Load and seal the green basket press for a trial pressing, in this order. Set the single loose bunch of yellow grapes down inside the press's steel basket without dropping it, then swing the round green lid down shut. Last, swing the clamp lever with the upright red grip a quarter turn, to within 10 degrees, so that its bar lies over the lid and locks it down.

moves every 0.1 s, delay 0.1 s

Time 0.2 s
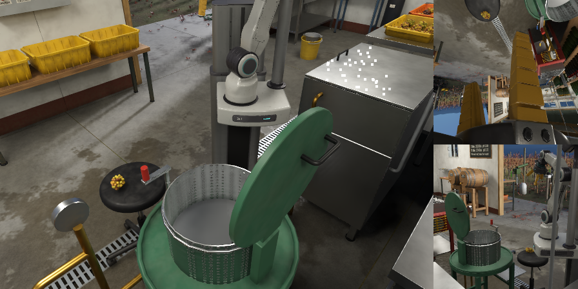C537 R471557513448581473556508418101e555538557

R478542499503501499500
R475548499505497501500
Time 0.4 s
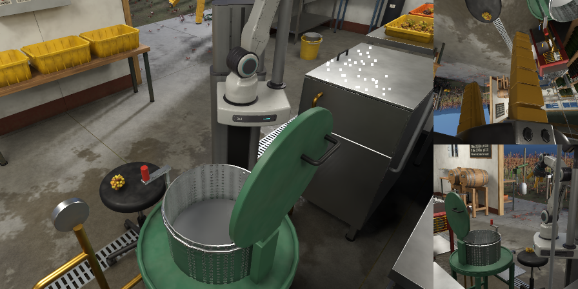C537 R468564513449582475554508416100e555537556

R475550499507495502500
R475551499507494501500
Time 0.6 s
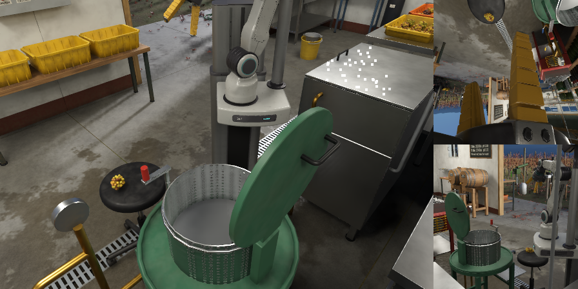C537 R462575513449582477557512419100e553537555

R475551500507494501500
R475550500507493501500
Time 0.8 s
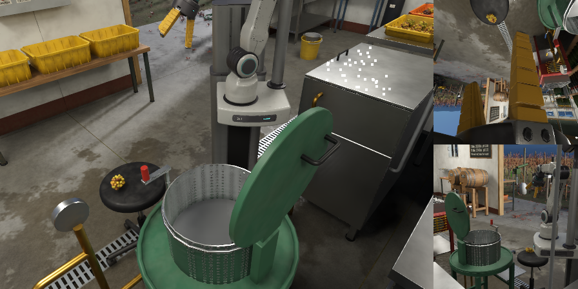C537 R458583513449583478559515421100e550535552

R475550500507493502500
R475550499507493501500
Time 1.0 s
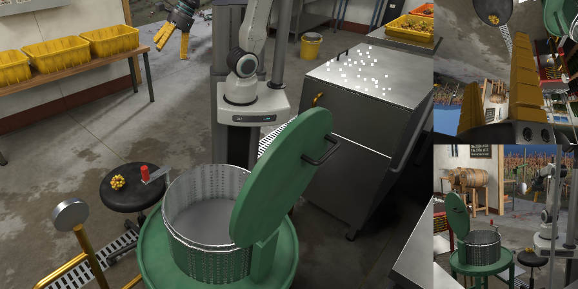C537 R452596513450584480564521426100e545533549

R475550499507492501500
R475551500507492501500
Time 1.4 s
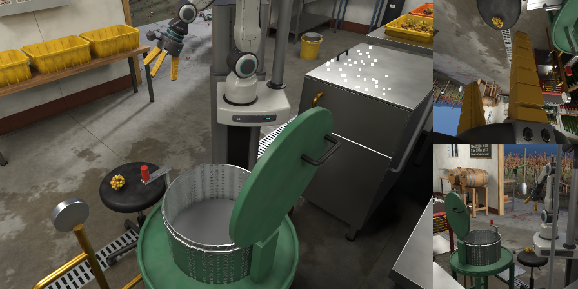C537 R442618513451585483572528436100e528531542

R476550500507492501500
R476551499506492501488
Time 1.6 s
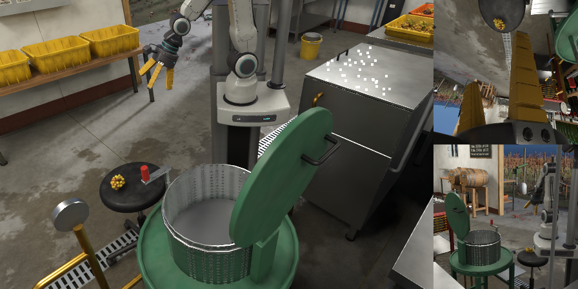C537 R437629513452586484575532442100e516531539

R476551499506491501500
R475550500507491501500
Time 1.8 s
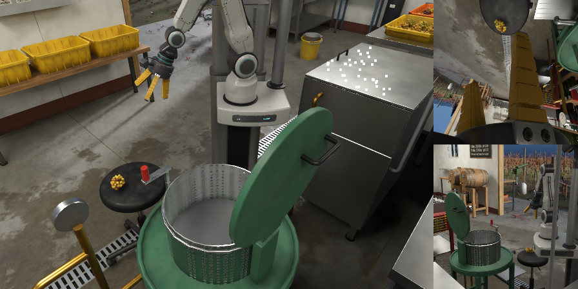C537 R432640513452587485578534448100e503534535

R475550500506491501500
R476551500506491501500
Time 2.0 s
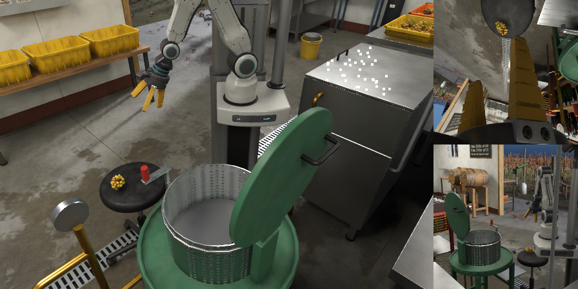C537 R426650513453587486581537455089e491539531

R477551500506491501500
R476550500506491500500
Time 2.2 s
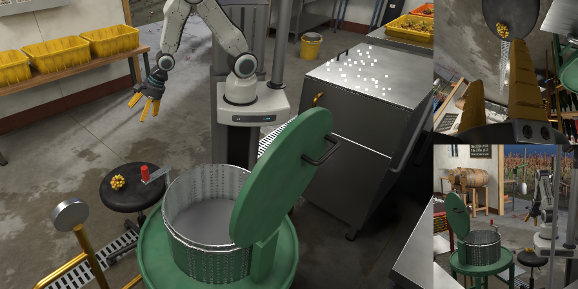C537 R422661513454588487584539463089e479546529

R476550499506491500500
R477551499506490501500
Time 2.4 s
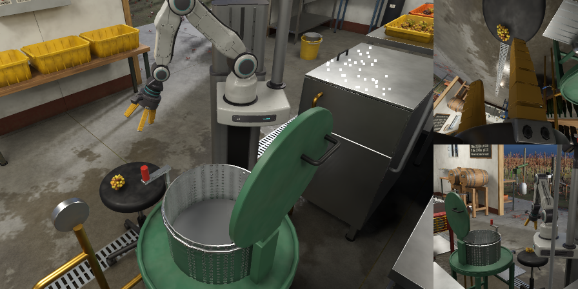C537 R418670513454588488586540468089e469554527

R477551500506490501500
R477550500506491501500
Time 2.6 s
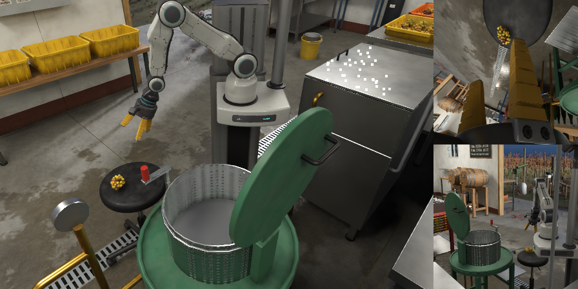C537 R413681513455589488588542476089e460563525

R477550500506491500500
R478550500506490500500
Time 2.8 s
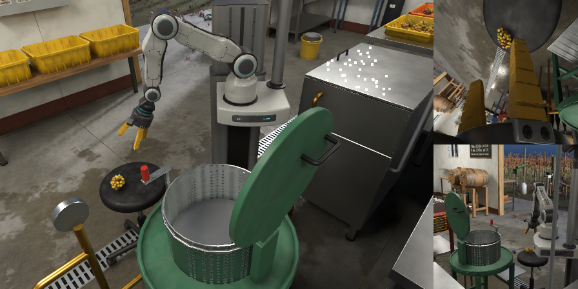C537 R406694513456589489589543486089e453574524

R478550500505491501500
R478550499505491501500
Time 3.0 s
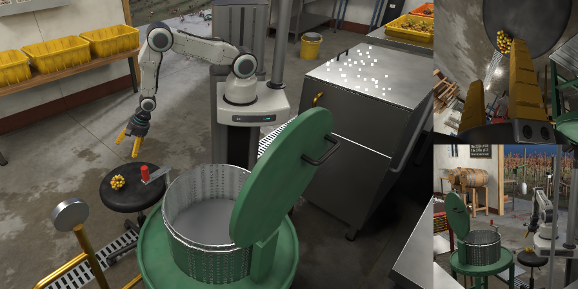C537 R401705513457590490590543495089e448584524

R478549499504494500500
R478548499
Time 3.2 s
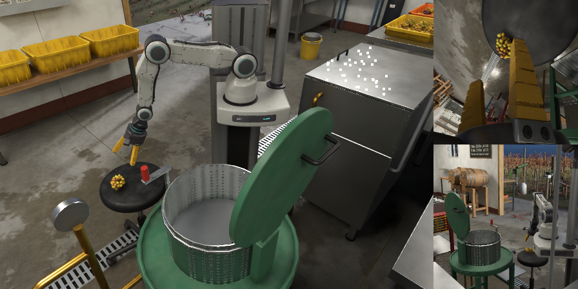C537 R397716513457590490590543502089e445596523

R481542499
R485534499500500500500
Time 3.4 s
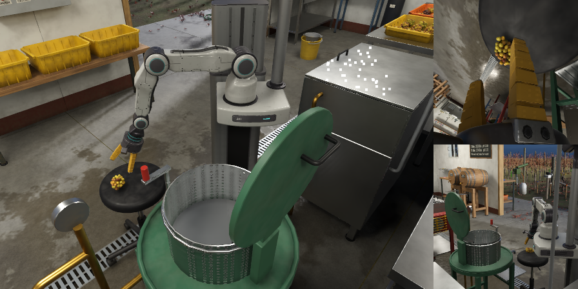C537 R392727513458590491590543503089e443607524

R490521499
R496509499
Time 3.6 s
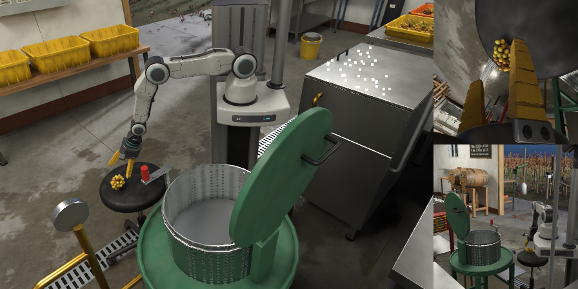C537 R389733513458590491591542503089e442616524

hold
hold
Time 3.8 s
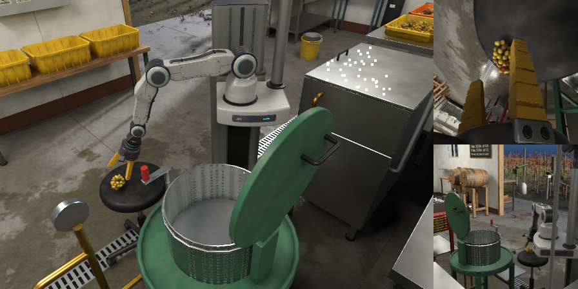C537 R388734513458590491590543503089e442619524

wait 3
R501499499
hold
R500499499
hold
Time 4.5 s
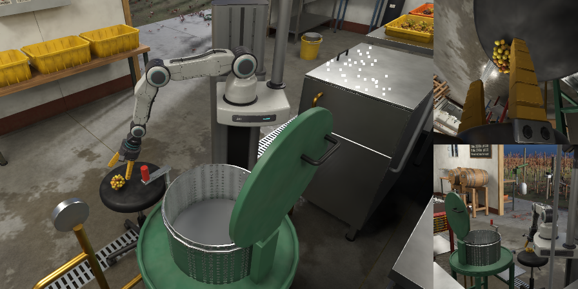C537 R389734513458590491590543503089e442619524

hold
R496510498499501500500
R489525496499503500500
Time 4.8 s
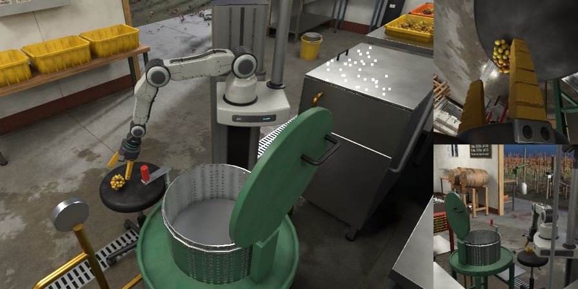C537 R388734513458590491590543503089e442619524

R486536495499503499500
R485536496499502500483
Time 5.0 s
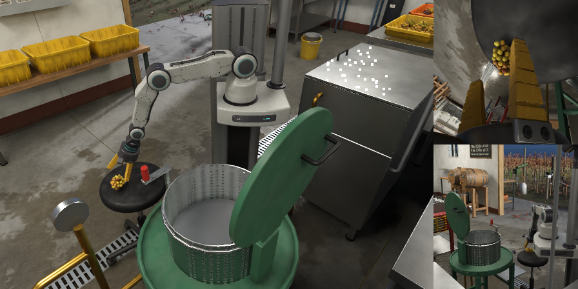C537 R386739512458590491591542500089e443625524

R486531496
R489524497
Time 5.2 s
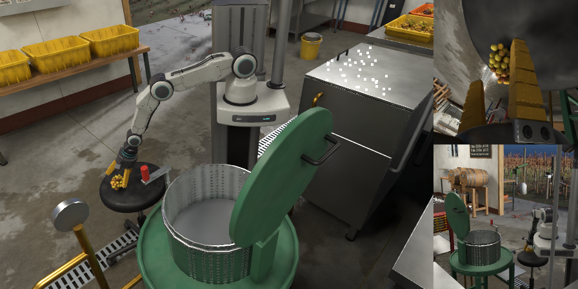C537 R383747511458590491591542499089e445637524

R494515498
R498506499
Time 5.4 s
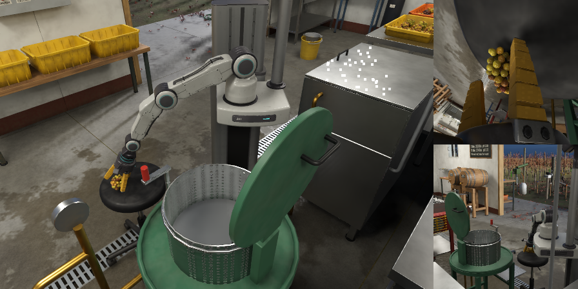C537 R380752510458590491591542499088e448647525

hold
R500499499500500500485
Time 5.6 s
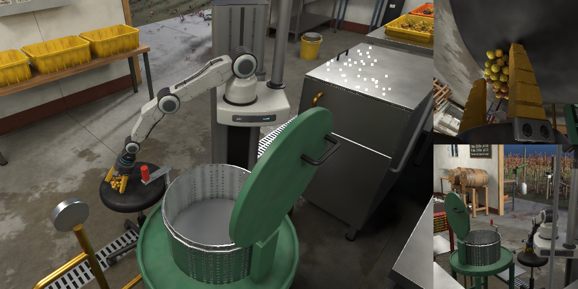C537 R380754510458590491591542499075e449650525

hold
hold
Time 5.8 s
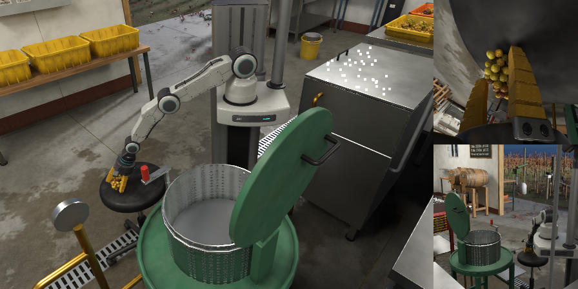C537 R380754510458590491591542499069e449650525

hold
R500500500
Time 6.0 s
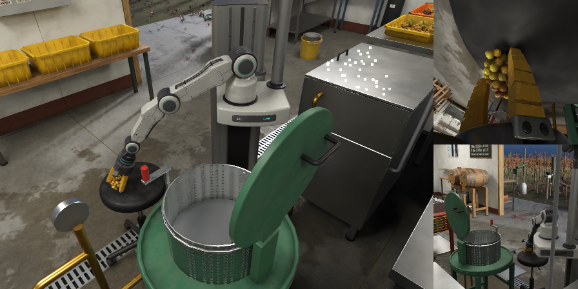C537 R380754510458590491591542499065e449650525

hold
hold
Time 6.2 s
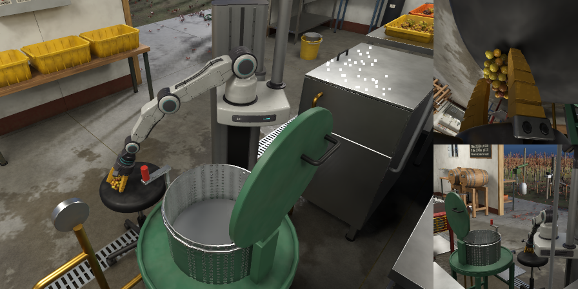C537 R379754510458590491591542499065e449650525

hold
hold
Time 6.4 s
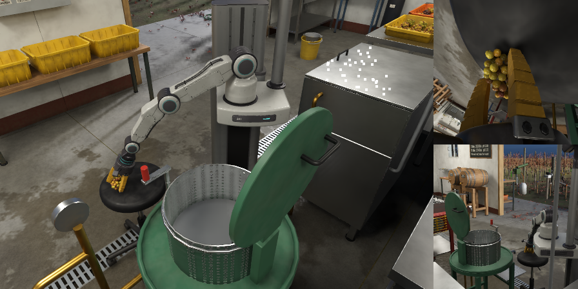C537 R379754510458590491591542499065e449650525

R501487499
R503473498
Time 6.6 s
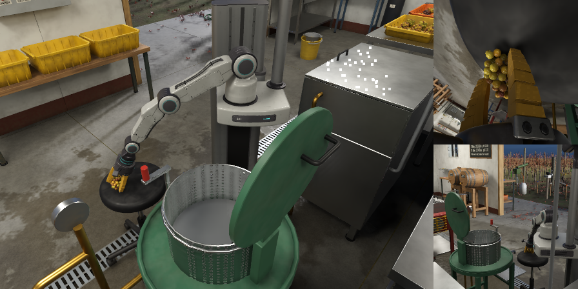C537 R380754510458590491591542499064e449650525

R506460495500499500500
R512458492500498500500
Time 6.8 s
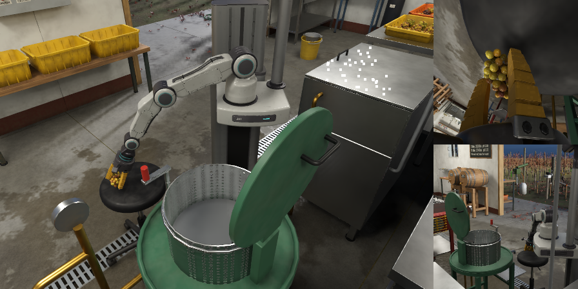C537 R380747510458590491591542499064e446642524

R516460489500497500500
R519468488500497499500
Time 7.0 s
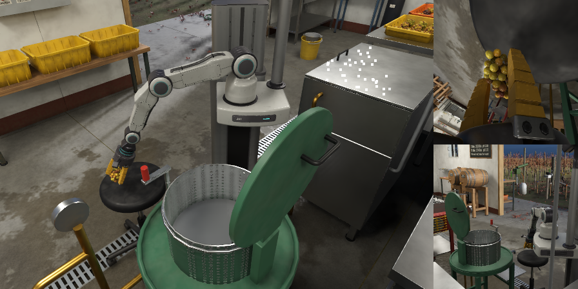C537 R383738508457590490590543500064e443629523

R513482492500498499500
R505494496
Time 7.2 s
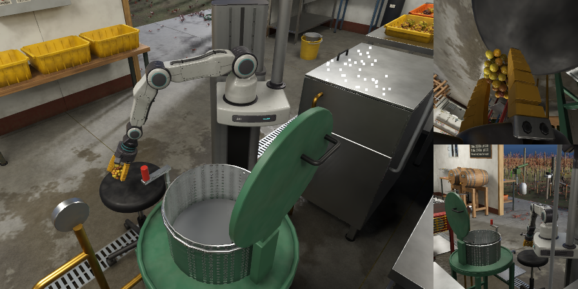C537 R387732506458590489591542502064e443620521

hold
hold
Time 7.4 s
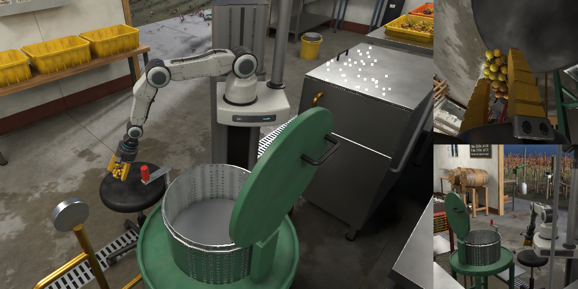C537 R387731506459590489591542502064e443618520

hold
hold
R514487492500497500500
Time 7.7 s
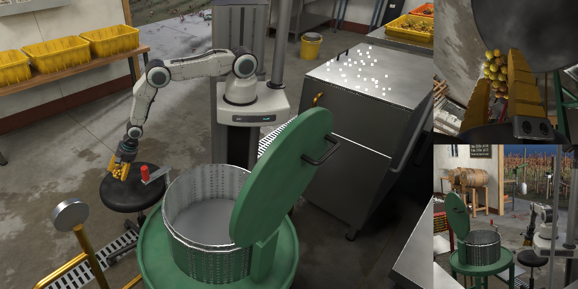C537 R387731505459590489591542502064e443618520

R527474484500495500500
R534466480500494500500
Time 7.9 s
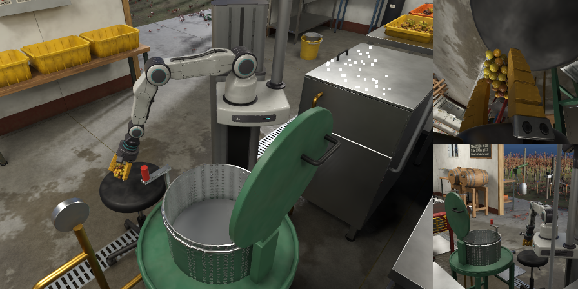C537 R389730504459590488591542504064e443615519

R537466478500493499500
R537465477500493499500
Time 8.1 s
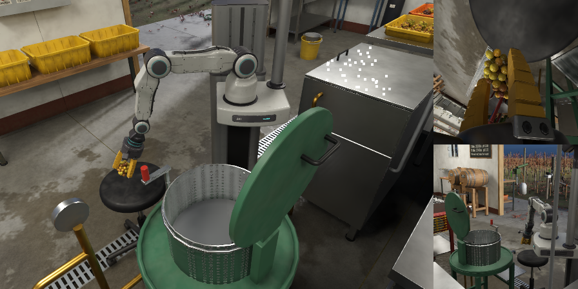C537 R398721499459590486590542509064e445606516

R537464476500492499500
R537464476500492499500
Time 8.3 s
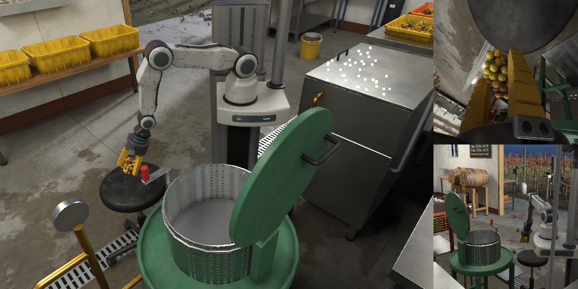C537 R406713495460590484590542513064e448597512

R537464475500491499500
R536464474500491499500
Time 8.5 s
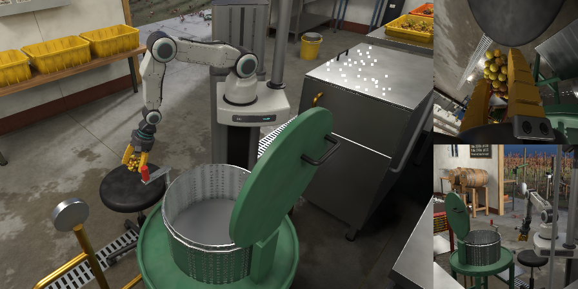C537 R412708491461591483589542518064e452588509

R536465474500491499500
R536465473500490499500
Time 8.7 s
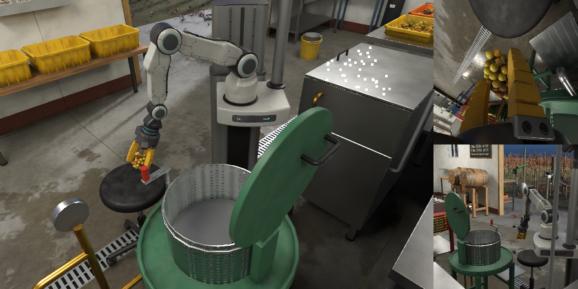C537 R421698485463591480588541525064e457580506

R536465473500490499500
R536466472500489499500
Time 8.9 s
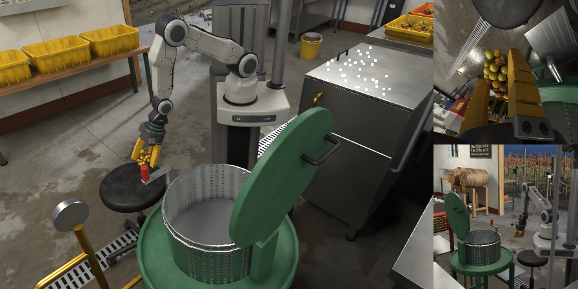C537 R429691480465591477586541531064e463573503

R536466471500489500500
R536467471500489499500
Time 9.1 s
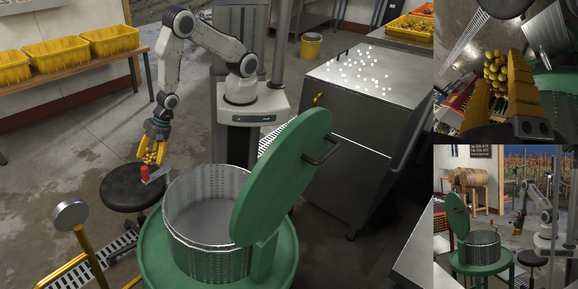C537 R434685475466591475584541536064e470566501

R536467470501488499500
R536468469501488499500
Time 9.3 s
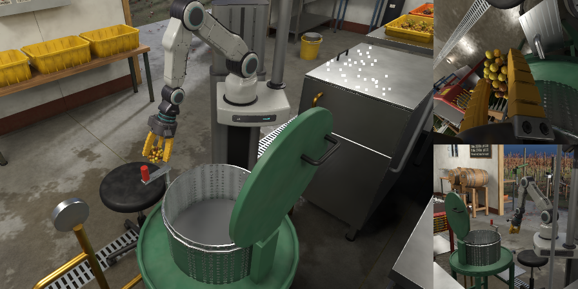C537 R444676468469591472580540545064e477559500

R536469467500488500500
R536471466500488500500
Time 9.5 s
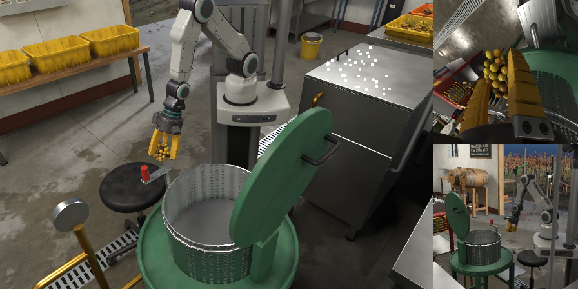C537 R451669462472591470576540552064e484554500

R537473465500487500500
R537476463500487500500
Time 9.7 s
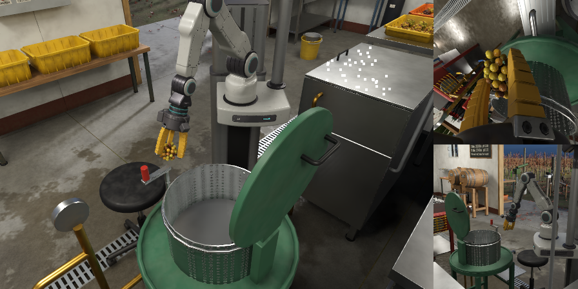C537 R457665457474591468572540557064e491550500

R538480461500487500500
R538485459500487500500
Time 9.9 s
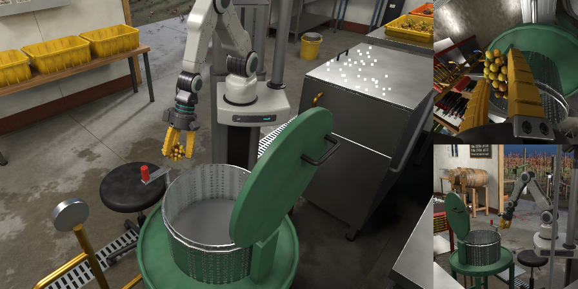C537 R466658448478591466564540565064e497547500

R538492458500487500500
R537503458500488500500
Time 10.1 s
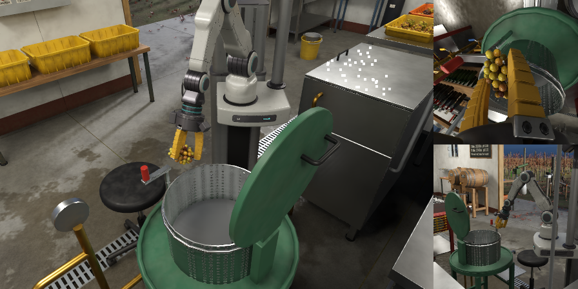C537 R474656439482591464558540571064e502547498

R535514458499489500500
R531526462499491500500
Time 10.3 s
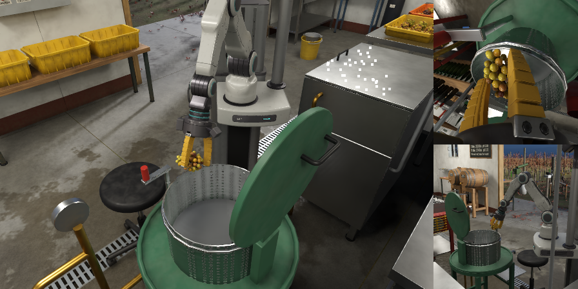C537 R481657431485592463551539576064e505548494

R526535466499492500500
R520543471498494500500
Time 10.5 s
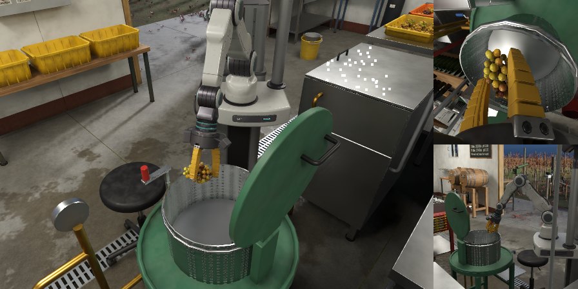C537 R486661425487591462547540579064e507553487

R516547476498495500500
R512550480498496500500
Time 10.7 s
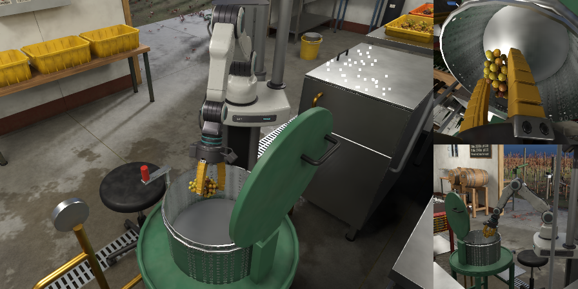C537 R491673417489591460543540581064e508560479

R509551483
R506550487499498500500
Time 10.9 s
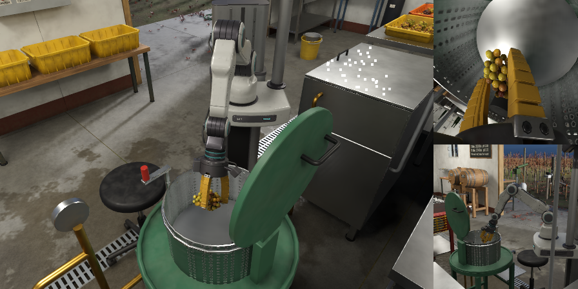C537 R494683413490591459540541582064e508569473

R503546490
R502538493499499500500
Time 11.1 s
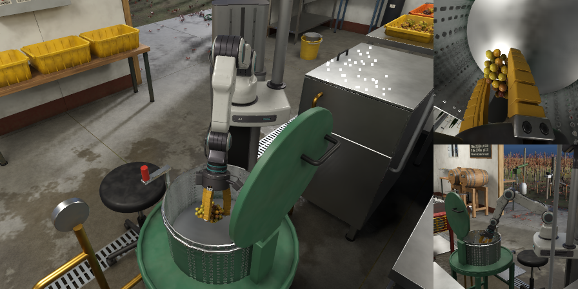C537 R495694410491591459539541582064e508578467

R501529495
R499520497
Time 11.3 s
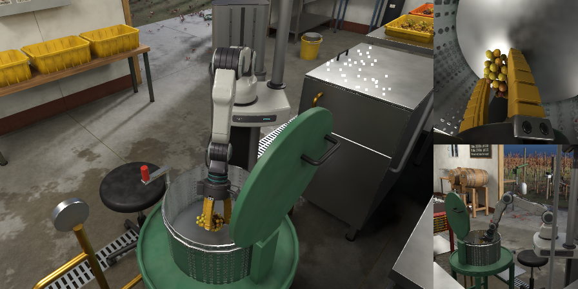C537 R496702409491591459539542582064e508586464

R499514499499500500500
R499507499
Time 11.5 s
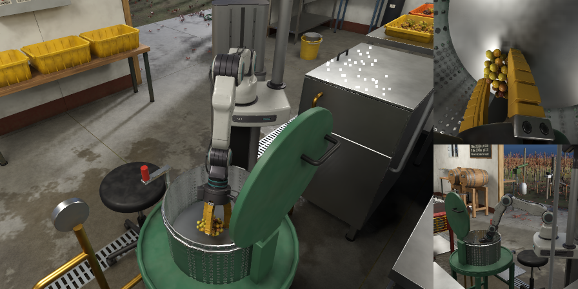C537 R496706408491590458539542582064e508590462

hold
R500501501
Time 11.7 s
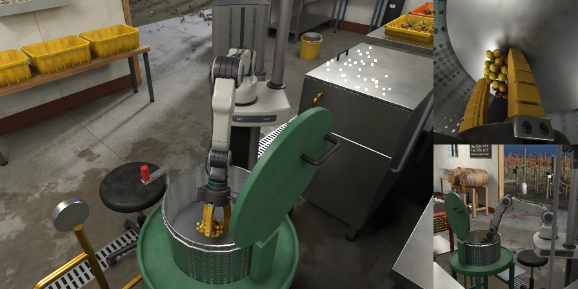C537 R496707408491590458539543582064e508592462

hold
R500501501501500500519
hold
